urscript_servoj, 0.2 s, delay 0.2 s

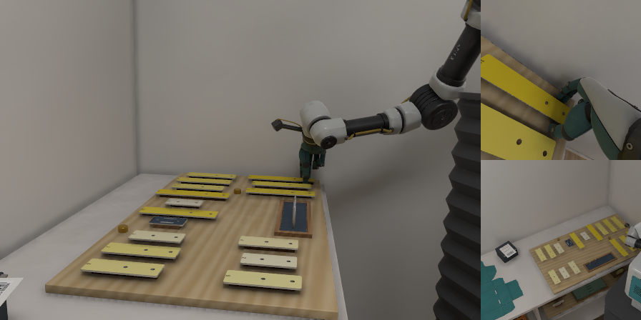R joints -8 35 88 -1 -95 112, 279 -553 31, -1 -2 -100, -36 -93 2, 53, tips 15 13 124, 24 81 125, 6 81 125, -10 40 66, -21 39 60. Torso joints 443. Base. Camera 766 654 341, -23 -95 -20, -97 23 2
servoj([-0.1338, 0.6106, 1.5424, -0.0116, -1.6553, 1.9461])
rq_move(113)
set_thumb([0.015, 0.013, 0.124])
set_index([0.024, 0.081, 0.125])
set_middle([0.006, 0.081, 0.125])
set_ring([-0.010, 0.040, 0.066])
set_little([-0.021, 0.039, 0.060])
set_torso([0.443])
set_base([0.000, 0.000, 0.0000])

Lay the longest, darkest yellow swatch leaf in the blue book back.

servoj([-0.1354, 0.6130, 1.5445, -0.0094, -1.6562, 1.9469])
rq_move(139)
set_thumb([0.015, 0.018, 0.124])
set_index([0.024, 0.076, 0.125])
set_middle([0.006, 0.076, 0.125])
set_little([-0.021, 0.038, 0.060])
